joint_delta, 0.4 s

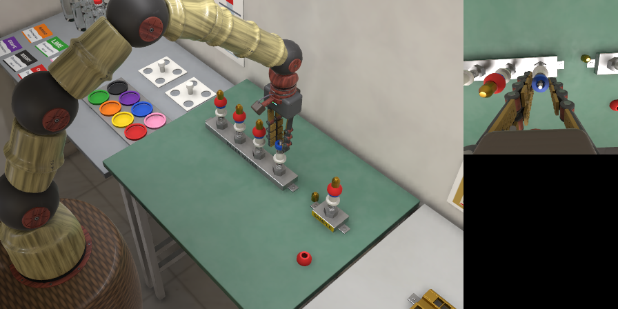R joints 7 26 26 78 0 49 -7, 672 -81 146, 0 0 -100, -1 -100 0, 27. Torso joints 274. Base. Camera -88 -809 1203, 43 53 -73, 76 -65 -3

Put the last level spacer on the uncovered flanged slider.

R500509508500498483501511 B500500500
